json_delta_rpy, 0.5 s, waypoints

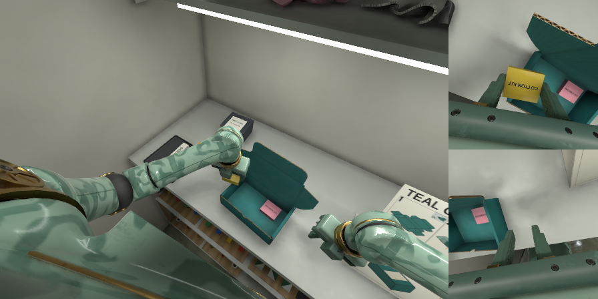R 358 -104 975, 17 21 -96, -22 -94 -24, 30. L 429 203 971, 23 0 -97, 12 -99 3, 59. Base. Camera 88 39 1551, 56 32 -76, 50 -87 0

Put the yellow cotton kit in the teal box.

{"right": {"position": {"x": 0.2, "y": 0.0, "z": -0.1}, "rotation": {"roll": -0.5, "pitch": 0.2, "yaw": 0.0}}, "left": {"position": {"x": 4.7, "y": -65.1, "z": -24.2}, "rotation": {"roll": 1.0, "pitch": 0.1, "yaw": -19.3}, "grip": 0.52}, "base": {"forward": -0.1, "left": -0.2, "turn_left": 0.0}}
